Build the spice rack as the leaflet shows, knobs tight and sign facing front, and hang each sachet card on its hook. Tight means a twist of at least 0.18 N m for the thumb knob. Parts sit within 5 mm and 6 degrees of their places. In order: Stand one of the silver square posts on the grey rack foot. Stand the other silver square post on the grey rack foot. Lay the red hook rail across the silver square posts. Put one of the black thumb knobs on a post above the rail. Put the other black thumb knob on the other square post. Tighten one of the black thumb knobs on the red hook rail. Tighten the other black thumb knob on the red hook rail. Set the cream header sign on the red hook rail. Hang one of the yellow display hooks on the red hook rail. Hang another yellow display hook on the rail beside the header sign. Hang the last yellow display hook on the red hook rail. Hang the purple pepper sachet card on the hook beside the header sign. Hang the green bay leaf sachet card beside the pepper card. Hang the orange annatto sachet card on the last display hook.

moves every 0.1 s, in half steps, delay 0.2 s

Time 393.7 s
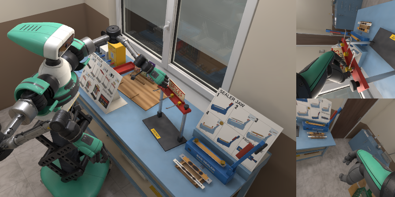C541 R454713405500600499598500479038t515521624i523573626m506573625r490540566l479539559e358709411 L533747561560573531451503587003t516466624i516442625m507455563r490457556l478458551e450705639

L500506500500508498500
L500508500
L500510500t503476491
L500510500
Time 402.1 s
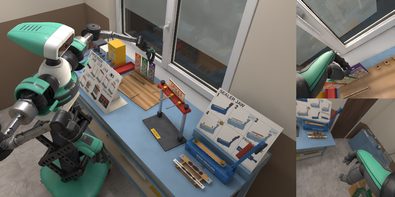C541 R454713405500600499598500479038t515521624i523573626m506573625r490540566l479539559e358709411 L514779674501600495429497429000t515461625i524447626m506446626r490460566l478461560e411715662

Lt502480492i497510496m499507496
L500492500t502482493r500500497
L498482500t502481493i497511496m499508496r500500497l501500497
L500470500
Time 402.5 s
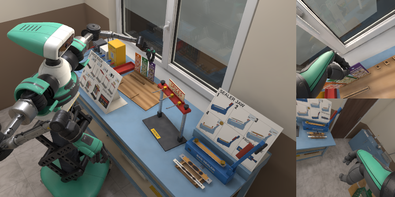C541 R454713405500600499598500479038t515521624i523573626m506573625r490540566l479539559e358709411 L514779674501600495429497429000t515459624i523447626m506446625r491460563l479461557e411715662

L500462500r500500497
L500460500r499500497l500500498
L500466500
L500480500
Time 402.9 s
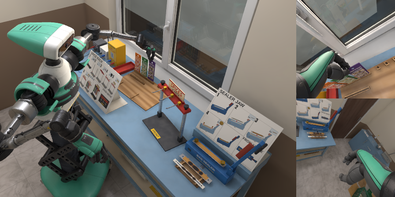C541 R454713405500600499598500479038t515521624i523573626m506573625r490540566l479539559e358709411 L514773674501600495429498429000t515459625i523448626m506446625r491460560l480461555e410715663

Lr500499498l500499498
hold
hold
L497496486500502500500e498506498
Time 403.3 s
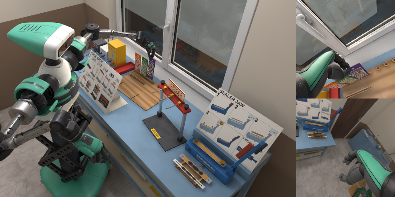C541 R454713405500600499598500479038t515521624i523573626m506573625r490540566l479539559e358709411 L514770674501600495429498429000t515459625i523448626m506446625r490460558l479460552e410714663

L495490468r500498499l500499499e494506498
L491480438500504500500e492506500
L488470412
L485464389500504500500
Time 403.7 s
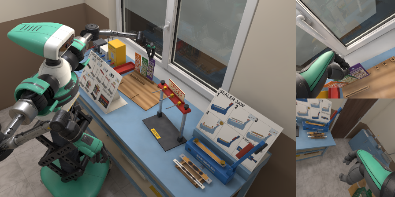C541 R454713405500600499598500479038t515521624i523573626m506573625r490540566l479539559e358709411 L513769670501600496429498430000t515459625i523448626m506446625r490458556l478459551e409715663

L484460377500506498500
L484458371500508498500
L482460371500506500500
L482460369500506500500
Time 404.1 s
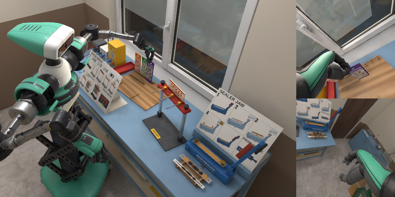C541 R454713405500600499598500479038t515521624i523573626m506573625r490540566l479539559e358709411 L510761648503600496426499433000t515459625i523448626m506446625r490457556l478459551e410715663

L482460369500506500500
L484462369500506500500
L486466367500506500500
Re500500502 L486470365500506500500e578470462
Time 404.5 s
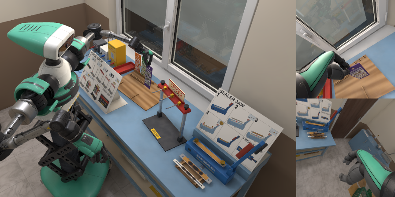C541 R454713405500600499598500479038t515521624i523573626m506573625r490540566l479539559e358709411 L507753621504600496423500436000t515459625i523448626m506446625r490457556l478459551e420712660

L486470365498506500500e582462454
L486470367500506498500
L486474365500506500500
L486476365500506500500
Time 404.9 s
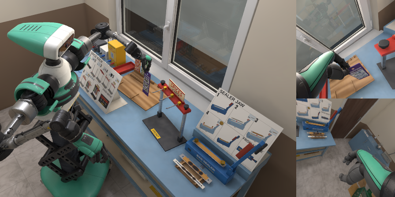C541 R454713405500600499598500479038t515521624i523573626m506573625r490540566l479539559e358709411 L504747594505600496421501439000t515459625i523448626m506446625r490457556l478459551e437705651

L490476368500506498500e578464414
L500484374500506498500e570464407
L514492379498506498500
L533508386498506498500
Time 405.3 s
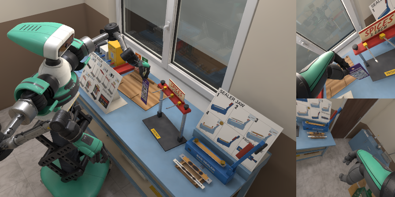C541 R454713405500600499598500479038t515521624i523573626m506573625r490540566l479539559e358708411 L501742567506600496419503442000t515459625i523448626m506446625r490457556l478459551e453698633

L547516396498506498500
L552524410500506498500
L550524422500506498500
L539518444
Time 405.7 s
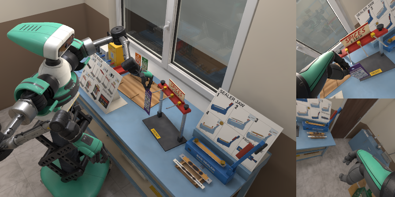C541 R454713404500600499598500479038t515521624i523573626m506573625r490540566l479539559e358709411 L508744544506600496417503445000t515459625i523448626m506446625r490457556l478459551e463697613

L526512465
L513504487
hold
hold
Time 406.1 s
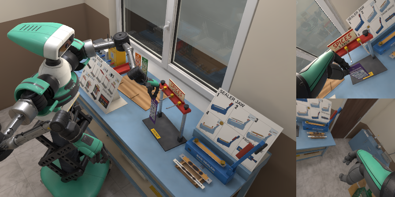C541 R454713404500600499598500479038t515521624i523573626m506573625r490540566l479539559e358709411 L515748533507600496415504447000t515459625i523448626m506446625r490457556l478459551e466699604

hold
L500500500
hold
hold
